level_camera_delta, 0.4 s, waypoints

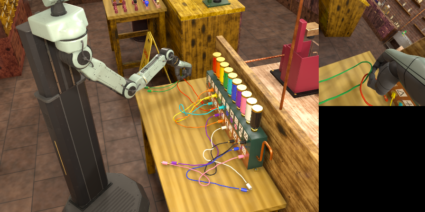R 79 1230 1866, 6 100 -7, 79 0 61, 0, tips 22 47 130, 25 64 131, 8 55 75, -14 52 67. Base. Camera 1331, -4 61 79, 100 6 0

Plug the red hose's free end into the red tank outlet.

R462483473507467508500t504523485i505479485m500500500r500500500 B500500500
